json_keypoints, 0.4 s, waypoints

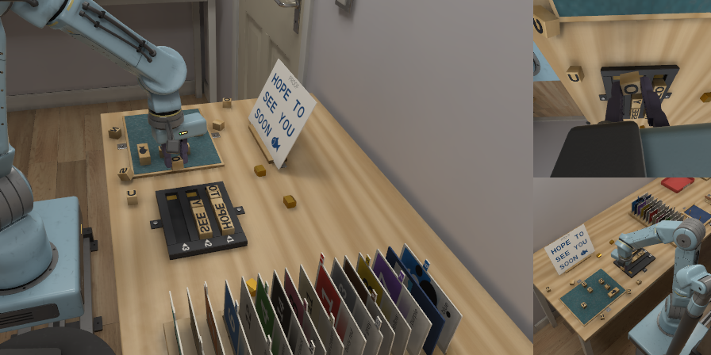R 396 28 68, 2 -3 -100, 98 20 2, 23. Camera 302 -829 632, 27 77 -58, 95 -30 5
{"arm": {"points": [392.9, 31.0, 188.0, 374.6, 23.4, 67.7, 416.8, 31.9, 68.5]}}

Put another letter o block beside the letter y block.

{"arm": {"points": [416.2, -36.2, 172.1, 397.5, -38.0, 52.2, 434.7, -37.2, 52.1]}}
